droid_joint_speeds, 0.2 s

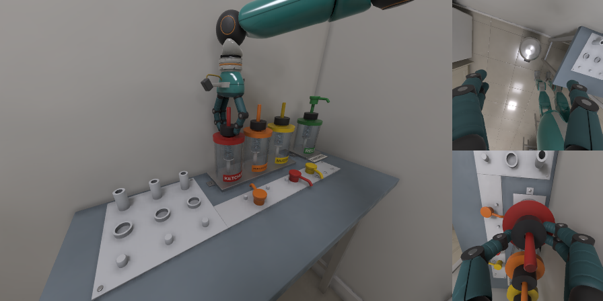R joints 86 82 -79 95 99 -79 37, 477 -380 175, -1 1 -100, 99 -11 -1, 45, tips 0 -30 145, 12 32 146, -12 31 146. L joints 116 74 -86 88 -68 97 -51, 490 290 369, 0 0 -100, 0 -100 0, 126, tips 0 75 145, 12 -74 147, -12 -74 147. Torso joints 473. Base. Head -45 24. Camera 174 -65 295, 65 -64 -41, -70 -71 0

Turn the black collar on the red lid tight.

[0.15, 0.02, -0.21, 0.00, 0.07, 0.07, 1.02, 0.76, 0.000, 0.000, 0.000, 0.000, 0.000, 0.000, 0.000, 0.000, 0.000, 0.01, 0.00, 0.00, 0.00, 0.00, 0.00, 0.00, 0.00, 0.000, 0.000, 0.000, 0.000, 0.000, 0.000, 0.000, 0.000, 0.000, -0.001, 0.000, 0.000, 0.00, 0.00, 0.00]
